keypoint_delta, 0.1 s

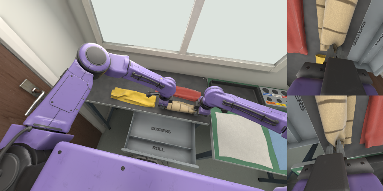R 318 661 290, 1 100 5, 22 -5 97, 13. L 114 658 340, 1 100 5, -22 5 -97, 14. Base. Head 12 58. Camera 1477, 0 85 53, 100 0 0

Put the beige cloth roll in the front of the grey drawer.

R501501505502500506499501494 L500503505502500507499501493 B500500500
